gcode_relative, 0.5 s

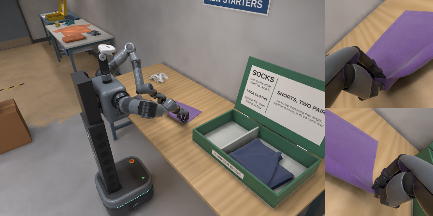R 450 -292 59, 0 0 -100, 100 2 0, 0, tips 14 45 121, 24 52 124, 6 58 125, -13 49 121. L 435 -39 59, 0 0 -100, -100 -3 0, 0, tips 16 -44 122, 24 -58 125, 6 -57 125, -13 -49 121. Base. Camera -310 -1376 1076, 40 72 -56, 85 -52 -6

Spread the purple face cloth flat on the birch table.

T1 G91 G1 X-32.5 Y0.8 Z-21.3
T2 G91 G1 X-32.0 Y-0.3 Z-20.7
